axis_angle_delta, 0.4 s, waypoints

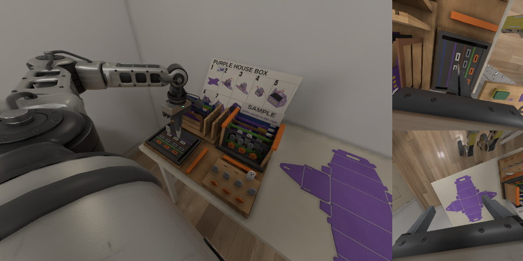R 342 -316 427, 0 0 -100, 0 100 0, 110. L 338 381 105, -11 -2 -99, -99 -12 12, 2. Base. Head 43 45. Camera 99 56 482, 52 48 -71, 68 -73 0

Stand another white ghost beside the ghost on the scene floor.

right position: 0.0 0.0 0.0
left position: -0.3 2.0 -1.8; rotation: 0.55 0.83 -0.12 0.3; gripper: 0.0
